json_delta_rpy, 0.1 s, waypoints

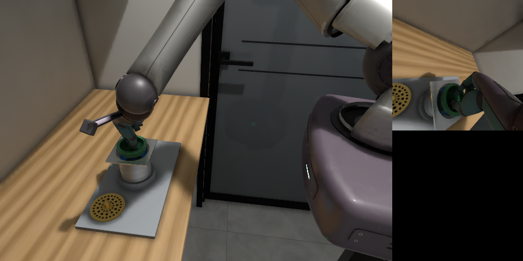R 552 -70 140, -8 -15 -99, 83 -55 2, 1, tips 15 35 124, 16 58 125, 7 44 68, -10 41 61, -22 40 55. Camera 238 385 568, 23 -78 -59, -95 -30 2

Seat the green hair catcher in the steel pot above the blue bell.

{"arm": {"position": {"x": 0.5, "y": 0.3, "z": -16.8}, "rotation": {"roll": -0.1, "pitch": 0.3, "yaw": -0.4}, "grip": 0.00, "thumb": {"thumb_x": 0.8, "thumb_y": 5.1, "thumb_z": -1.4}, "index": {"index_x": 0.8, "index_y": -5.8, "index_z": -1.7}, "middle": {"middle_x": 0.0, "middle_y": -0.1, "middle_z": 0.1}, "ring": {"ring_x": -0.1, "ring_y": -0.1, "ring_z": 0.3}, "little": {"little_x": 0.4, "little_y": 0.0, "little_z": 0.0}}}
